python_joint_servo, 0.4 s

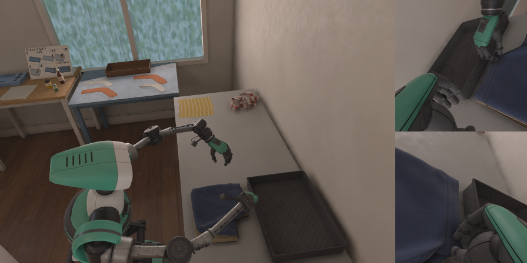R joints 97 14 -72 49 94 -65 -35, 694 -9 59, 1 0 -100, 43 90 1, 9, tips 15 35 124, 21 59 125, 4 59 125, -13 60 122, -28 62 109. L joints 91 53 -53 95 82 -75 2, 615 205 182, 7 -4 -100, -81 57 -8, 45, tips 15 -17 124, 21 -76 125, 4 -77 125, -13 -77 122, -28 -79 109. Torso joints 148. Base. Camera 436 -765 1173, 6 78 -62, 99 -12 -6
right.servo_j([1.689, 0.245, -1.261, 0.860, 1.640, -1.132, -0.615])
right.gripper.move(0.009)
right.move_thumb(0.015, 0.035, 0.124)
right.move_index(0.021, 0.059, 0.125)
right.move_middle(0.004, 0.059, 0.125)
right.move_ring(-0.013, 0.060, 0.122)
right.move_little(-0.028, 0.062, 0.109)
left.servo_j([1.587, 0.932, -0.921, 1.662, 1.423, -1.312, 0.036])
left.gripper.move(0.045)
left.move_thumb(0.015, -0.017, 0.124)
left.move_index(0.021, -0.076, 0.125)
left.move_middle(0.004, -0.077, 0.125)
left.move_ring(-0.013, -0.077, 0.122)
left.move_little(-0.028, -0.079, 0.109)
torso.move(0.148)
base.move(0.000, 0.000, 0.000)

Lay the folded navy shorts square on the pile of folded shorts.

right.servo_j([1.682, 0.247, -1.261, 0.863, 1.638, -1.126, -0.616])
right.gripper.move(0.011)
right.move_thumb(0.015, 0.034, 0.124)
right.move_index(0.021, 0.060, 0.125)
right.move_little(-0.027, 0.062, 0.109)
left.servo_j([1.588, 0.931, -0.921, 1.660, 1.423, -1.312, 0.035])
left.gripper.move(0.044)
left.move_index(0.021, -0.077, 0.125)
left.move_ring(-0.013, -0.077, 0.121)
